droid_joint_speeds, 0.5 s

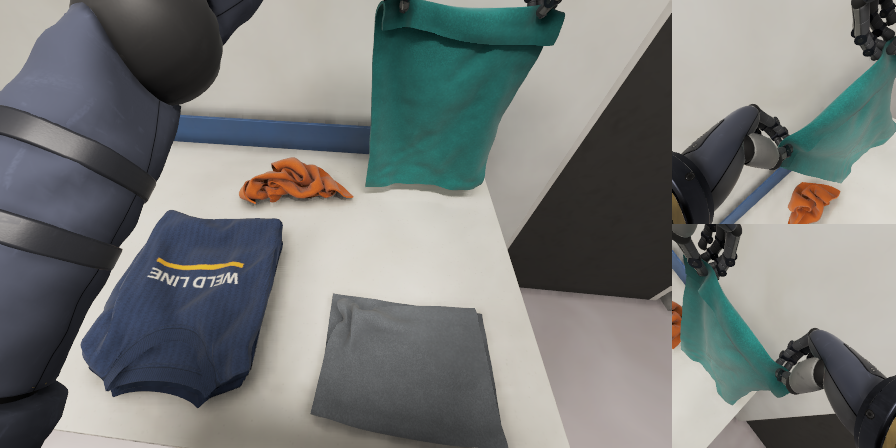R joints 107 31 -69 50 82 -76 -3, 722 -253 1243, 15 2 -99, 91 38 15, 1, tips 15 42 123, 22 59 125, 4 58 125, -13 54 122, -28 55 109. L joints 113 -7 -81 30 75 -71 26, 724 -42 1244, 16 -1 -99, -96 23 -16, 1, tips 17 -43 123, 21 -60 126, 4 -59 125, -12 -54 122, -28 -56 109. Torso joints 669. Base. Head 6 49. Camera 124 8 1379, 66 7 -75, 10 -100 0

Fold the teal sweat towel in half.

[-0.09, 0.03, 0.03, 0.06, -0.09, 0.25, -0.02, 1.00, 0.000, 0.000, 0.000, 0.000, 0.000, 0.000, 0.000, 0.000, 0.000, 0.000, 0.000, 0.000, 0.000, 0.000, 0.000, -0.07, 0.05, -0.05, 0.10, -0.13, 0.23, 0.08, 1.00, 0.000, 0.000, 0.000, 0.000, 0.000, 0.000, 0.000, 0.000, 0.000, 0.000, 0.000, 0.000, 0.000, 0.000, 0.000, 0.000, 0.000, 0.000, 0.000, 0.00, 0.00]
